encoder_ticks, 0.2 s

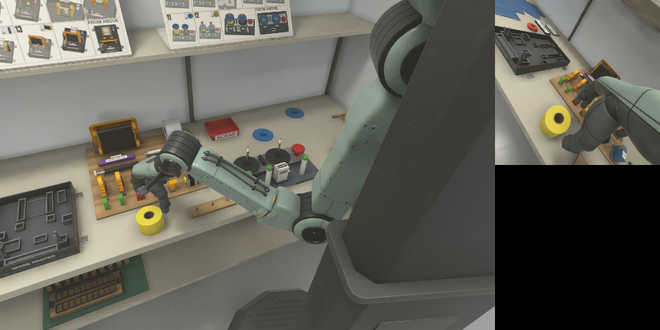R joints -75 4 118 -19 -89 27, 254 460 104, 1 0 -100, 74 68 0, 78, tips 20 8 149, 31 105 150, 8 104 149, -13 49 79. Torso joints 628. Base. Camera -332 297 747, 74 -11 -67, -10 -99 6
1191,2091,3386,1828,1034,2357,78,20,8,149,31,105,150,8,104,149,-13,49,79,628,0,0,2048

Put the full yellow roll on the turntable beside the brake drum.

1165,2103,3354,1818,1048,2388,78,20,8,149,31,105,150,8,104,149,-13,49,79,627,0,0,2048
